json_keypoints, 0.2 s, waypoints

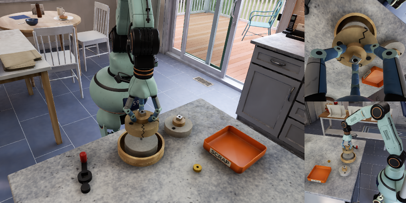R 443 -201 158, 0 0 -100, 2 100 0, 44, tips 0 -30 146, 26 15 146, -26 15 146. Base. Camera 960 -570 617, -66 52 -53, 60 80 5
{"arm": {"points": [442.8, -200.9, 277.7, 441.8, -233.2, 157.8, 443.3, -169.2, 157.6], "thumb": [0.0, -30.0, 145.7], "index": [25.5, 15.0, 145.9], "middle": [-26.4, 15.2, 145.7]}, "base": [0.0, 0.0, 0.000]}

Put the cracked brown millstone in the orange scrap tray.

{"arm": {"points": [442.8, -200.9, 301.1, 441.8, -225.8, 181.2, 443.1, -176.5, 181.1], "thumb": [0.0, -10.1, 137.5], "index": [0.4, 0.3, 132.5], "middle": [-1.1, 0.6, 132.4]}}
